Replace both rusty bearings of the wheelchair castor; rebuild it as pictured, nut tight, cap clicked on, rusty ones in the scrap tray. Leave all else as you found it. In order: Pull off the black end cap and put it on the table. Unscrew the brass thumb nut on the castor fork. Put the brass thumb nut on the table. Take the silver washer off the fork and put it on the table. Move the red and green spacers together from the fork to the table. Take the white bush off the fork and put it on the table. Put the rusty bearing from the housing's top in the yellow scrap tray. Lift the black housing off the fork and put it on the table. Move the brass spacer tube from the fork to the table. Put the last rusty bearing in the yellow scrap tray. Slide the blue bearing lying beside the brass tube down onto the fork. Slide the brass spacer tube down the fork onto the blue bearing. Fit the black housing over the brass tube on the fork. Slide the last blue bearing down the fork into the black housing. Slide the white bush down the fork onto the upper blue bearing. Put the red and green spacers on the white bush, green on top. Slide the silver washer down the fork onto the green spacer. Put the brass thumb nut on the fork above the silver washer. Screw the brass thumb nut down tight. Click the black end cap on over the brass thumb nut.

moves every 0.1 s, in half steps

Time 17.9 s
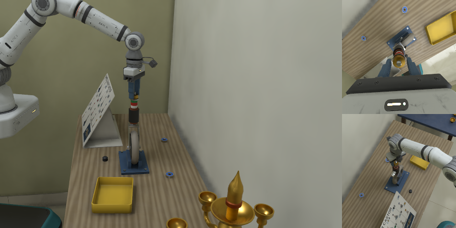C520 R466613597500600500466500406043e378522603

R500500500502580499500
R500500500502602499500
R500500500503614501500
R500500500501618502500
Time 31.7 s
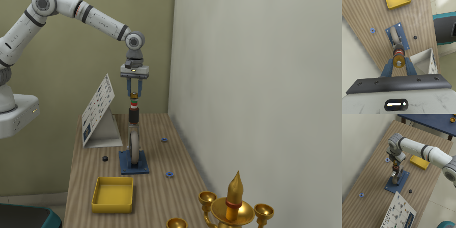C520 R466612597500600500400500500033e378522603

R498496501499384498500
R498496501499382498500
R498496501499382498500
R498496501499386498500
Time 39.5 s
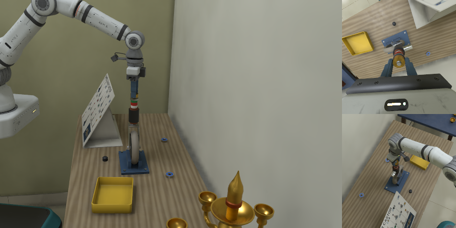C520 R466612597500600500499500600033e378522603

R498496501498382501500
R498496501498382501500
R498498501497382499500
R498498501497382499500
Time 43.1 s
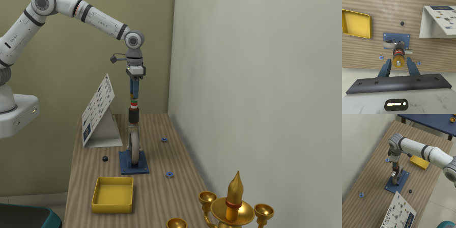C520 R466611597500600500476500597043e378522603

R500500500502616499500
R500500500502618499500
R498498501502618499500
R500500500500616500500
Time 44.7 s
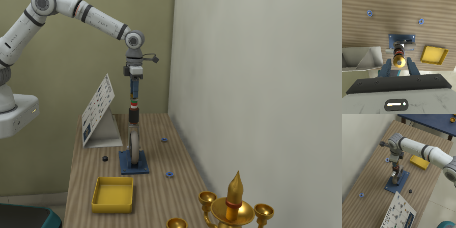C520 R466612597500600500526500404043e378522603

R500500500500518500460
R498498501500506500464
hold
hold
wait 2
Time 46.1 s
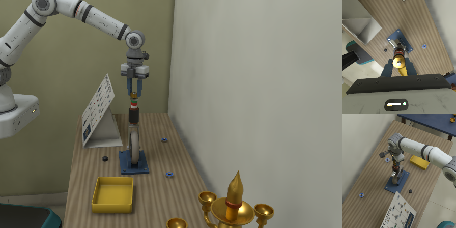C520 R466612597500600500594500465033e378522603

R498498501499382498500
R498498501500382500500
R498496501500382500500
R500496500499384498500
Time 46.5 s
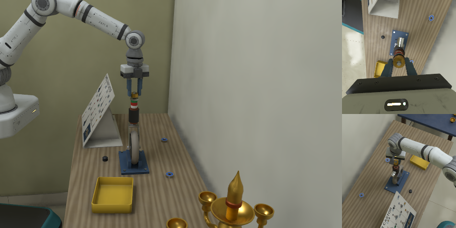C520 R466612597500600500589500546033e378522603

R500494500499384498500
R500492500499386498500
R500492500500404500500
R500490500499430498500
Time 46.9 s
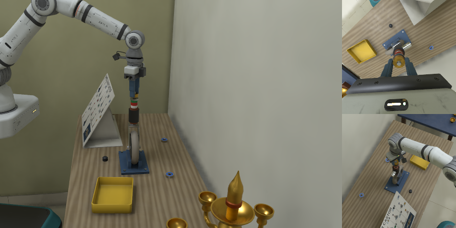C520 R466612597500600500529500596033e378522603

R498492501499462498500
hold
hold
hold
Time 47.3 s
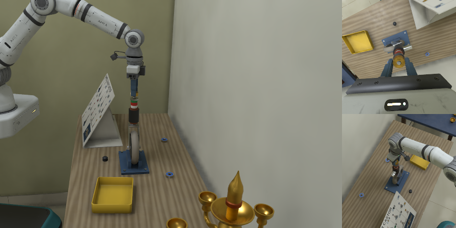C520 R466610597500600500506500600033e377522603

R500490500
R500482500
R500472500
R498462501500498500500
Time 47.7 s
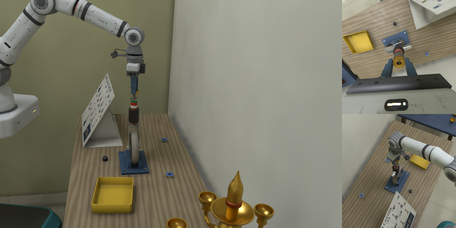C520 R466608597500600500506500600033e377521603

R494450495
R488448489
R476476478500498500500
R468514470500496500500
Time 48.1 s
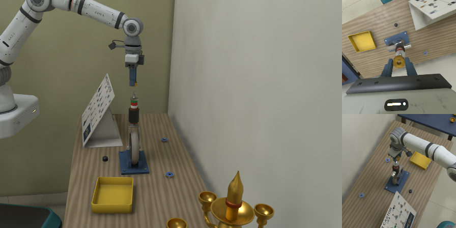C520 R464599595501600500505500600033e373518602

R461558462499492503500
R458582459498488501500
R457596457500486500500
R457598457500484500500
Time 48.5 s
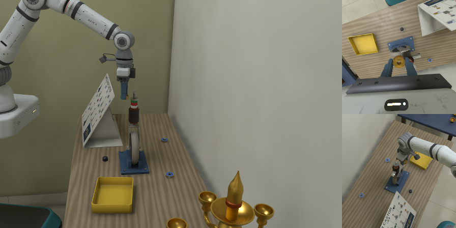C520 R456614587500600500497500600033e371517599

R458602459500484500500
R461604462498484501500
R463604463500486500500
R466604467500486500500
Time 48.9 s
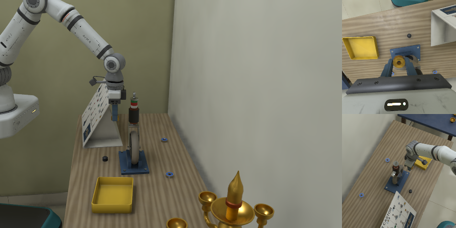C520 R447635579500600500486500599033e374520594

R472608471500488500500
R476610478498490501500
R482614483
R488614489
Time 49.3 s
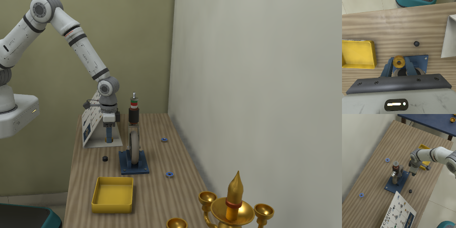C520 R442658574500600500479500598033e383529589

R494614494
R497612497
R499600498
R500582500
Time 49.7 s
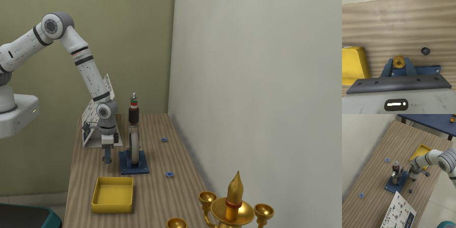C520 R441681573500600500480500598033e394543585

R500554500
R500530500
R500512500
R498504501500500500517
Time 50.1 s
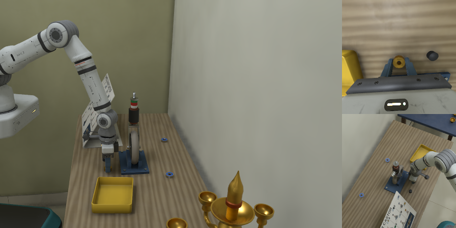C520 R442689573500600500480500598033e397549584

hold
R500500500
hold
hold
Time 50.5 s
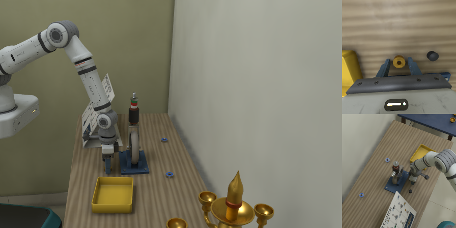C520 R442689573500600500480500598050e397549584

hold
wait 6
R498480501
R498454501
R502422499
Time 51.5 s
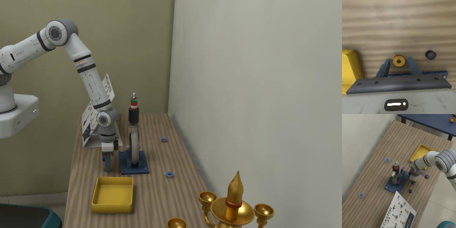C520 R441685573500600500480500598050e396546585

R506402498500500500503
R510396497503504501500
R509404495503510503500
R511420494504522507500
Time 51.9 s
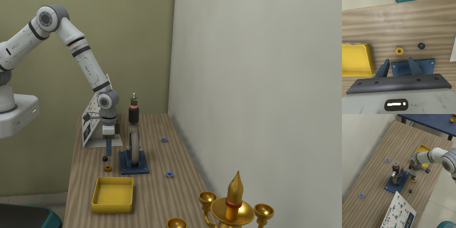C520 R443666572499600501483499598053e387534587

R511434496506530513500
R514440498507534515500
R515438495507536515500
R518436496507536515500
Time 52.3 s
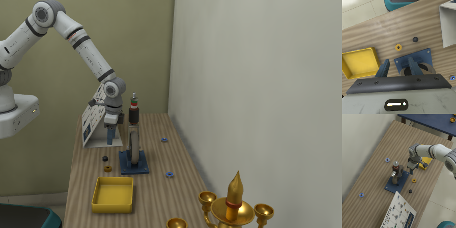C520 R446652571491599506506495600053e384531587

R520436498507536515500
R521438500509536514500
R521438502509536514500
R522440503507536515500
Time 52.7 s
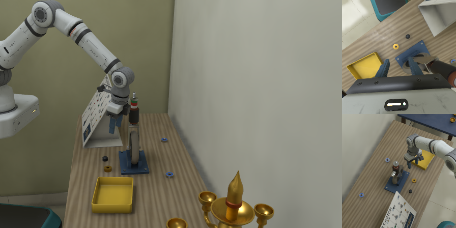C520 R450639571483598514532491594053e384531585

R523442507507536515500
R525442511509534514500
R526440515509534514500
R529438520507536515500
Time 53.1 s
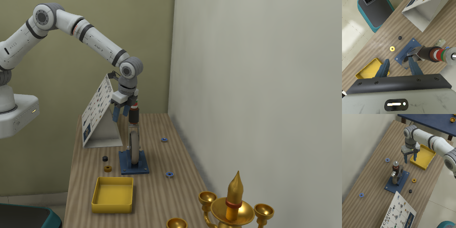C520 R455627573478595524555491583053e386534584

R533438525507536515500
R537440530508536512500
R536442533508536512500
R535450537509536514500
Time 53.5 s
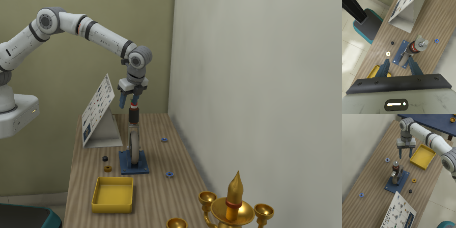C520 R461616578477592533573494568053e389537584

R532456542507534515500
R526470542506532513500
R517480541506528511500
R503504547504518507500
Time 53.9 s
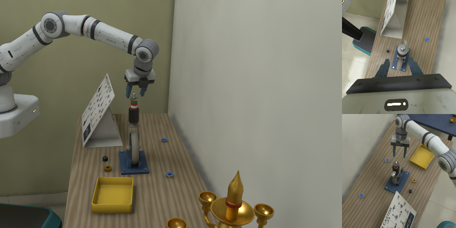C520 R467608586477588542587499549053e392541586

R493526557
R488534554
R486526536
R490516516
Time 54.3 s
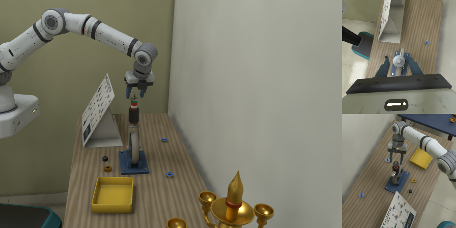C520 R466613597477587544590501544053e391538590

R495506506
R499502503
hold
hold
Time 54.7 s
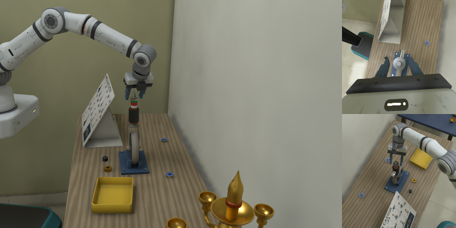C520 R465614598477587544590501544053e391537591

R500498500500500500460
R500498500500500500460
R500500500500500500460
R499500498500500500460
R499500498500500500460
